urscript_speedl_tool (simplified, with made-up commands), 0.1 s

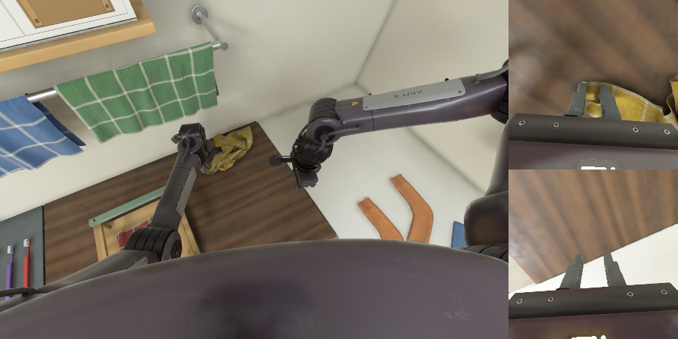R 137 602 304, -2 100 8, -15 -8 99, 31. L -195 720 419, 0 100 0, 46 0 89, 20. Base. Head -8 60. Camera 1513, 0 87 50, 100 0 0

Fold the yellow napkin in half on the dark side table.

right: speedl(in_tool([0.000, 0.000, 0.000, 0.00, 0.00, 0.00]), a=5)
right: rq_move(184)
left: speedl(in_tool([0.001, 0.003, -0.005, -0.03, 0.01, 0.00]), a=5)
left: rq_move(212)
set_base([0.000, 0.000, 0.00])
set_head([0.00, 0.00])
